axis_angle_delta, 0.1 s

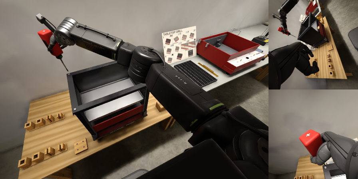R 729 135 602, 23 82 -52, 94 -32 -10, 31, tips 1 18 101, 19 60 104, 4 64 106, -12 75 102, -25 65 92. L 314 513 489, 17 5 -98, -46 89 -3, 8, tips 14 -25 90, 14 -55 92, 5 -37 62, -8 -33 55, -18 -33 50. Base. Head -23 49. Camera 126 -28 857, 60 -26 -75, -40 -92 0

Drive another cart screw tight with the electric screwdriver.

right position: -0.1 0.0 0.1; rotation: -0.96 -0.17 0.23 0.1; gripper: 1.7; thumb: 1.0 3.9 -1.5; index: -0.1 -2.1 -0.6; middle: 0.0 -1.3 -0.4; ring: 0.0 -0.8 0.0; little: 0.1 -0.5 0.0
left position: 0.0 0.0 0.0; rotation: 0.94 0.34 -0.05 0.1; gripper: 0.9; thumb: 0.0 0.0 0.0; index: 0.0 0.0 0.0; middle: 0.0 0.0 0.0; ring: 0.0 0.0 0.0; little: 0.0 0.0 0.0
base: 0.0 0.0 0.0
